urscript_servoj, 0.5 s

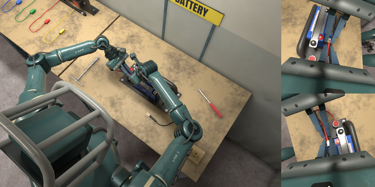R joints 70 3 -79 75 -104 69 -18, 474 140 893, 3 45 -89, 100 -6 1, 10. L joints 50 53 -57 92 -73 68 -66, 473 176 886, 0 -71 -71, -100 0 0, 9. Torso joints 389. Base. Camera 115 -216 1861, 29 26 -92, 61 -79 -4
servoj([1.2295, 0.0556, -1.3736, 1.3133, -1.8101, 1.2035, -0.3215]) # right
rq_move(232) # right
servoj([0.8676, 0.9263, -0.9969, 1.6050, -1.2687, 1.1805, -1.1549]) # left
rq_move(235) # left
set_torso([0.389])
set_base([0.000, 0.000, 0.0000])

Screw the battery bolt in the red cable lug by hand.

servoj([1.1719, 0.0540, -1.3134, 1.3649, -1.9486, 1.2456, -0.1460]) # right
rq_move(219) # right
servoj([0.8678, 0.9256, -0.9978, 1.6053, -1.2677, 1.1835, -1.1556]) # left
rq_move(255) # left
set_base([0.000, 0.000, -0.0001])
